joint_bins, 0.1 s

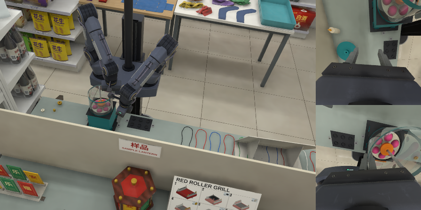R joints -53 30 -17 119 -11 45 31, 318 -17 251, 0 0 -100, 25 -97 0, 3. L joints -8 35 10 99 -17 53 -72, 457 75 252, -4 -20 -98, -98 18 1, 60. Torso joints 582. Base. Camera 1426 352 1457, -68 -5 -74, -16 98 8

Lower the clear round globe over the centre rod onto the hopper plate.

128 128 128 128 128 128 128 0 128 128 128 128 128 128 128 138 128 128 128 128
